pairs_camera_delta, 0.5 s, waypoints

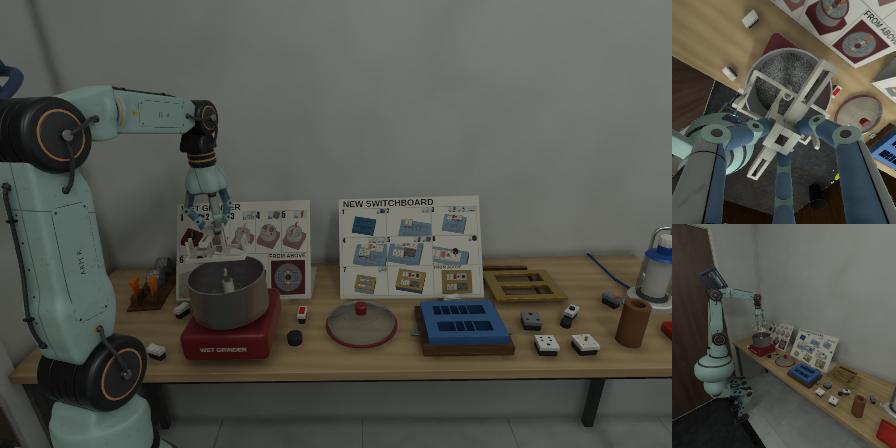R -287 5 994, 5 92 40, 100 -4 -3, 30, tips 0 -23 145, 20 11 146, -21 12 145. Base. Camera 724, -5 -91 -41

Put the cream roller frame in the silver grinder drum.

position x=+11 y=+73 z=+41 rotation rx=+0.6 ry=-0.7 rz=+1.4 grip=-15 thumb thumb_x=+0 thumb_y=+18 thumb_z=-8 index index_x=-31 index_y=-13 index_z=-19 middle middle_x=+29 middle_y=-12 middle_z=-18 | base forward=+0 left=+0 turn_left=+0.0
